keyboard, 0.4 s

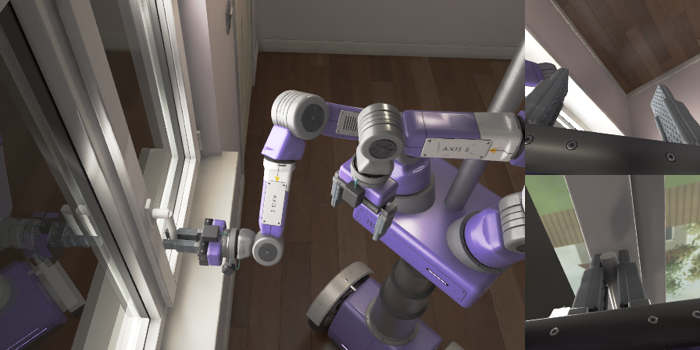R -210 927 581, -100 0 9, -9 -1 -100, 17. L 183 757 527, 0 100 0, 67 0 -75, 94. Camera 2095, 0 77 64, 100 0 0

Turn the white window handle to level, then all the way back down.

R> d2 f4 w17 i3 z13
